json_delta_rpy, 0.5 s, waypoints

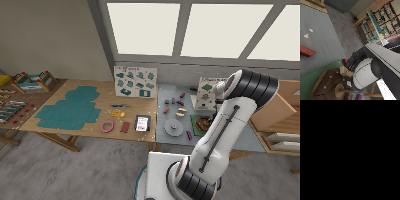R 410 -291 85, -17 23 -96, -87 -50 4, 26, tips 21 42 176, 34 90 178, 9 90 178, -14 60 80, -31 59 73. Base. Camera 19 162 799, 65 6 -76, 9 -100 0

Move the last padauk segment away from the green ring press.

{"arm": {"position": {"x": -24.0, "y": -4.6, "z": 39.6}, "rotation": {"roll": -3.3, "pitch": -3.9, "yaw": -7.5}, "grip": 0.24, "thumb": {"thumb_x": 0.1, "thumb_y": -2.9, "thumb_z": 0.0}, "index": {"index_x": 0.0, "index_y": 3.2, "index_z": 0.0}, "middle": {"middle_x": 0.0, "middle_y": 3.5, "middle_z": 0.0}, "ring": {"ring_x": 0.1, "ring_y": -2.5, "ring_z": 10.0}, "little": {"little_x": 1.0, "little_y": -3.0, "little_z": 7.0}}}
